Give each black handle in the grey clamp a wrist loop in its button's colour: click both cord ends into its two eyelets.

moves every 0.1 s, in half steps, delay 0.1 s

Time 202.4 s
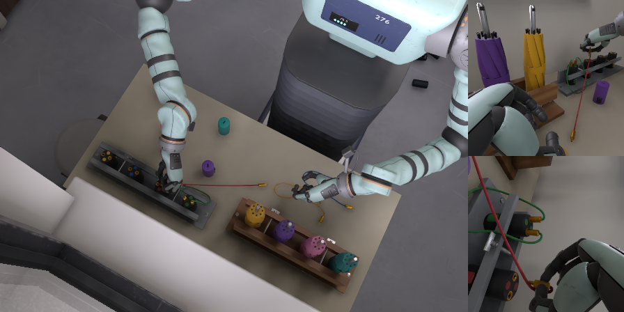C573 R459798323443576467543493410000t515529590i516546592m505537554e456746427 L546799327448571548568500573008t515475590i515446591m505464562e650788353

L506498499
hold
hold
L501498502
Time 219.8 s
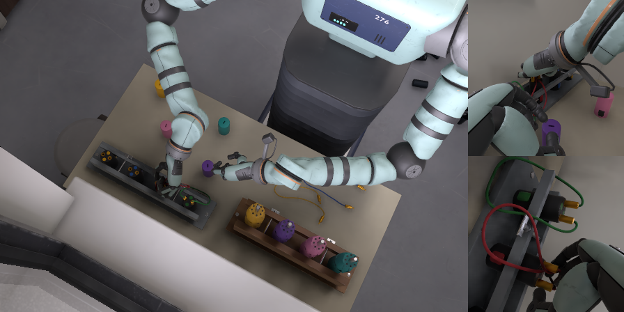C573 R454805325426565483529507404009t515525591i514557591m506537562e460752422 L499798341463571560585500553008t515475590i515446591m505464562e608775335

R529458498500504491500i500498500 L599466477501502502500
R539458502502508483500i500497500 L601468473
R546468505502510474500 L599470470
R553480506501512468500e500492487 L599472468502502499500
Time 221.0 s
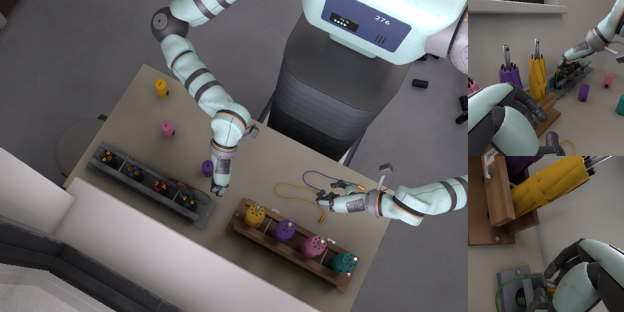C573 R495798326472596498502499400008t515524591i515554592m506537562e465756413 L563783318463570561585500553008t515475590i515446591m505464562e666762329

R590510500495516473500 L589490466e559470525
R590510500494516472500 L578492472497500499500e546476523
R592512499494516472500 L546496485
R593514496494514472500
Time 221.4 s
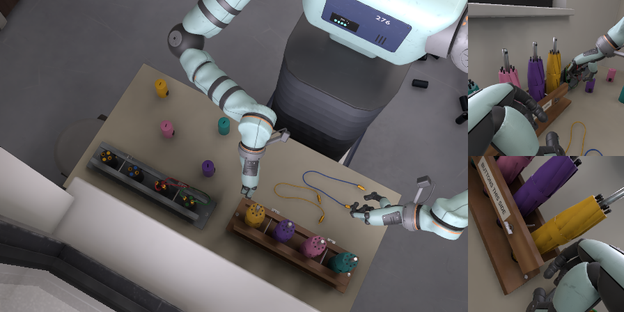C573 R517800325493600497488496401008t515524591i515554592m506537562e474766408 L581781311462571560585500553008t515475590i515446591m505464562e679756335

R593518496494512472500
R593518496492512472500
R593518496492510472500
R593520496491508471500e551530498
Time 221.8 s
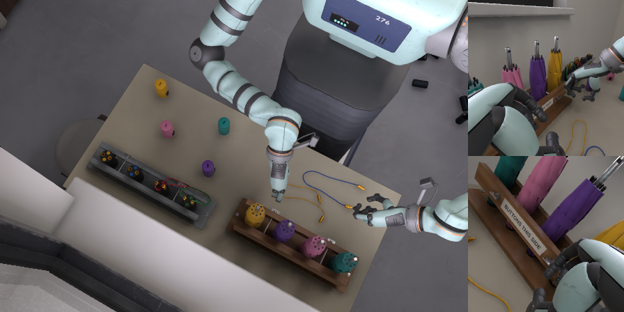C573 R538805323514599492477495403008t515524591i515554592m506537562e487776405 L582782311463571560585500553008t515475590i515446591m505464562e680755335

R588522494490506469500e547526500
R585524493492504468500e548526504 L499496503
R581526495492502468500e543522504
R576526494491500466500e537518505
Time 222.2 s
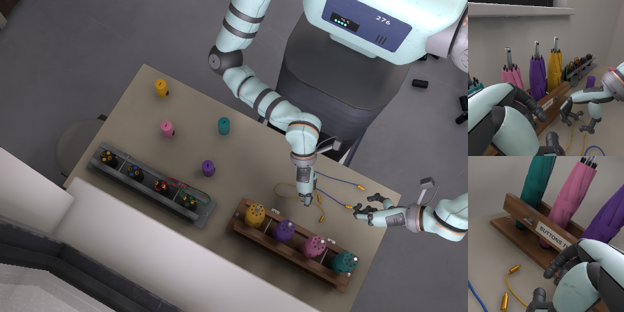C573 R559810321536592485472496404008t515524591i515554592m506537562e499782405 L582781311463571560585500553008t515475590i515446591m505464562e680755335

R565526495492498468500e528514506
R553526497494494467500
R537526496497492468500
R523522497497492470500
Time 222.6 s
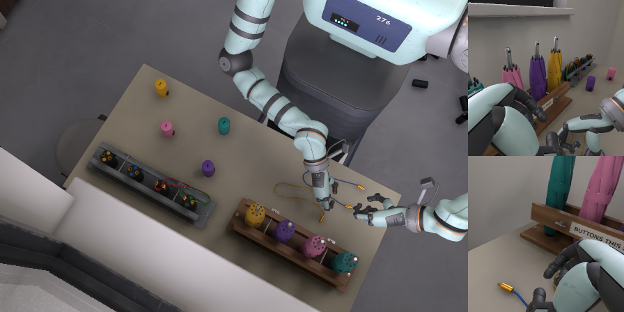C573 R574816320558580483474498404008t515524591i515554592m506537562e505785406 L582781311463571560585500553008t515475590i515446591m505464562e680755335

R511512499497496481500
R501502502
hold
hold
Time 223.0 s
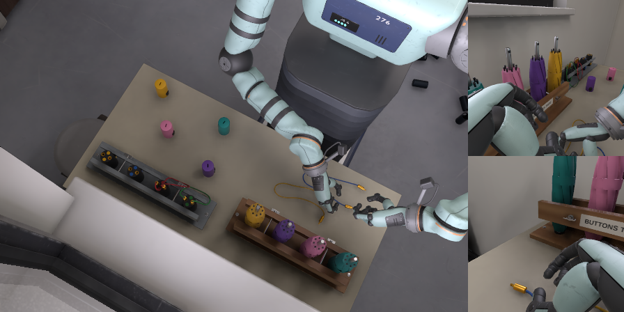C573 R576819319567572483476500403008t515524591i515554592m506537562e505786407 L582781311463571560585500553008t515475590i515446591m505464562e680755335

hold
hold
R496498505 L497496504
hold
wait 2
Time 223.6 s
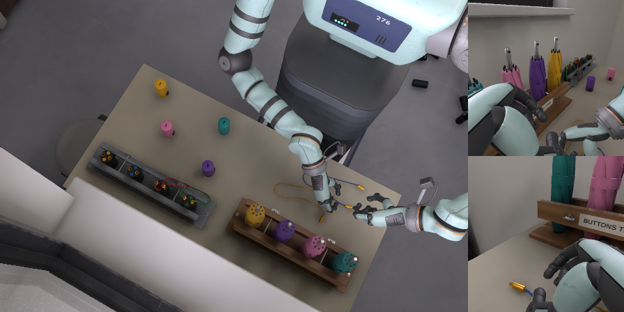C573 R576819319567572483476500403008t515524591i515554592m506537562e505786407 L581781311463571560585500553008t515475590i515446591m505464562e680755335

R517504493500498500500 L499498503
R535510486
R536516487
R527522490500498500500 L499496503
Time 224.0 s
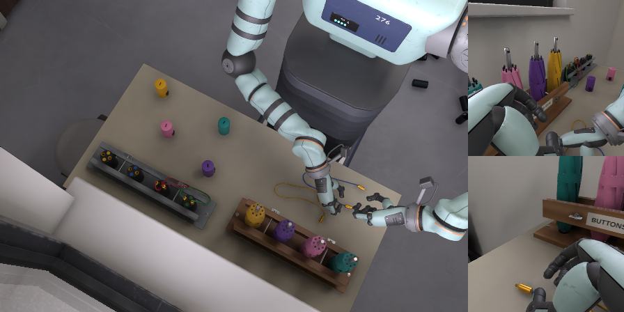C573 R580821318567572484477500403008t515524591i515554592m506537562e509786405 L581781311463571560585500553008t515475590i515446591m505464562e680755335

R515520494
R506516499
R503514501
R501508502
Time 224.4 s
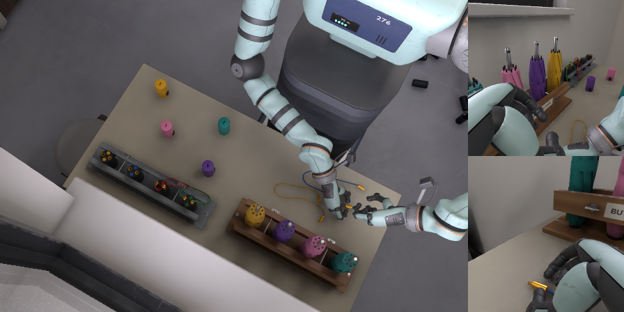C573 R584826316567572485478500402008t515524591i515554592m506537562e513786403 L581781311463571560585500553008t515475590i515446591m505464562e680755335

R501504502
hold
hold
Rt500504500i501495500
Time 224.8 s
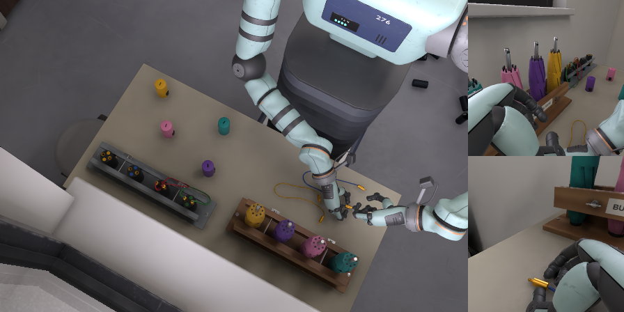C573 R584827316567572484478500403008t515525591i515554591m506537562e514786403 L581781311463571560585500553008t515475590i515446591m505464562e680755335

hold
hold
Ri500495500
R499500503t499502500
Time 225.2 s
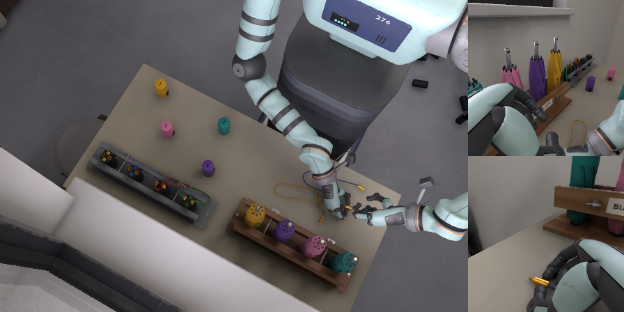C573 R584827316567572485478500403003t516528591i516549591m506537562e514786403 L581781311463571560585500553008t515475590i515446591m505464562e680755335

Rt499502500i500496500
Rt499499500i500500501
Rt499501499i500498499
Rt500504498i501496498m500500498
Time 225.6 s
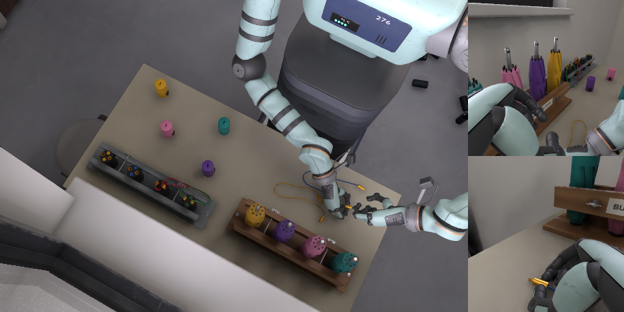C573 R584827316567572485478500403001t516528591i516547592m506537562e514786403 L581781311463571560585500553008t515475590i515446591m505464562e680755335

Rt500505497i501495497m500500497
hold
Rt500506498i501495498m500500497
hold
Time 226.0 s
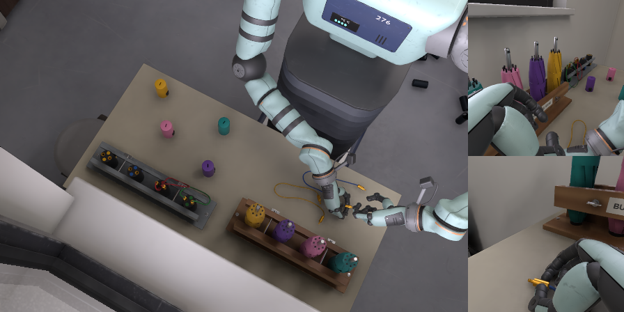C573 R584827316567572485478500403000t516529590i516546591m506537559e514786403 L581781311463571560585500553008t515475590i515446591m505464562e680755335

Rm500500497
hold
R499494503
R499486503m500500498
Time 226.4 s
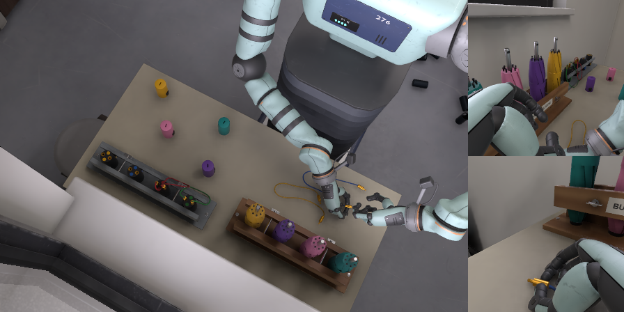C573 R584827316567573485478500403000t516529590i516546591m506537556e514786403 L581781311463571560585500553008t515475590i515446591m505464562e680755335

R492470506t500504498m500500498
R476454515499500503500t500502499i500497498m500500498e466494504
R460444526498500510500e452494512
R445440534496500518500e448494521
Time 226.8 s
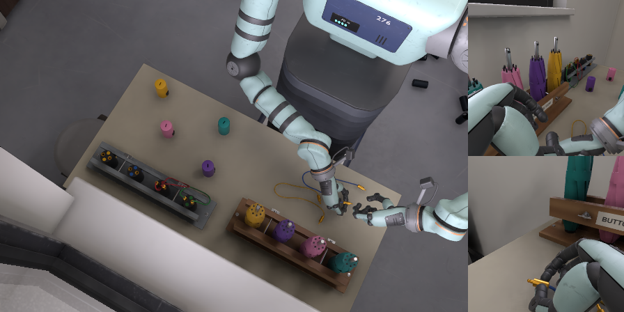C573 R581820318565574484478499403000t515529590i516546591m506537554e510786404 L581781311462571560585500553008t515475590i515446591m505464562e680755335

R435442539495500521500t500503498i500497498e443492526
R428444543494500523500t501504498i501496498e440488527
R421446544494500523500t501505498m500501499
R417450544496500522500i501495498
